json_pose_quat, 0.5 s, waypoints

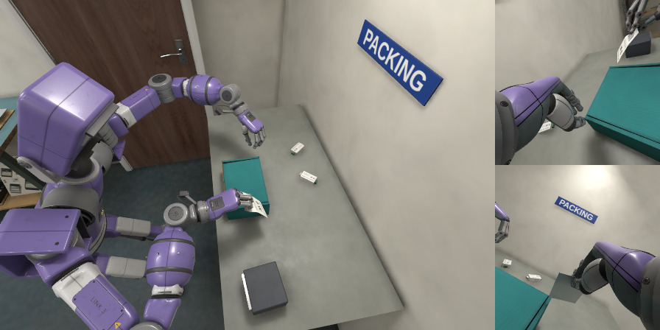R 548 -77 197, 68 20 -71, 72 3 70, 0, tips 15 40 123, 21 49 125, 4 53 124, -12 49 121. L 617 208 156, 0 -17 -98, -72 68 -12, 12, tips 15 -33 124, 21 -60 126, 4 -61 126, -13 -61 122. Base. Camera 521 -446 848, 7 62 -78, 99 -15 -4
{"right": {"position": [0.548, -0.077, 0.197], "rotation": [0.200, 0.614, 0.691, 0.325], "gripper": 0.000, "thumb": [0.015, 0.040, 0.123], "index": [0.021, 0.049, 0.125], "middle": [0.004, 0.053, 0.124], "ring": [-0.012, 0.049, 0.121]}, "left": {"position": [0.617, 0.208, 0.156], "rotation": [0.035, 0.392, -0.916, 0.080], "gripper": 0.012, "thumb": [0.015, -0.033, 0.124], "index": [0.021, -0.060, 0.126], "middle": [0.004, -0.061, 0.126], "ring": [-0.013, -0.061, 0.122]}, "base": [0.000, 0.000, 0.000]}

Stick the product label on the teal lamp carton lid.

{"right": {"position": [0.560, 0.073, 0.198], "rotation": [0.211, 0.637, 0.670, 0.318], "thumb": [0.017, 0.055, 0.117], "index": [0.020, 0.042, 0.122], "middle": [0.005, 0.049, 0.122]}, "left": {"rotation": [0.035, 0.392, -0.916, 0.081], "thumb": [0.015, -0.033, 0.125], "middle": [0.004, -0.060, 0.126]}}
